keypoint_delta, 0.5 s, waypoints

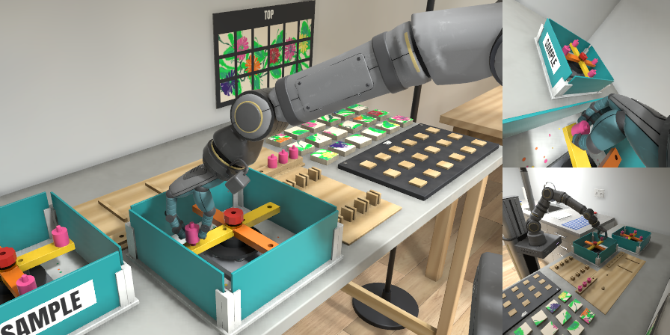R -90 395 603, 1 100 -1, -96 2 28, 16, tips 12 24 104, 20 52 105, 6 52 105. Base. Camera 478, 0 43 90, 100 0 0

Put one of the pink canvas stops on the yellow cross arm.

R501507499486501504515500495t500507498i500497499m500495498 B500500500
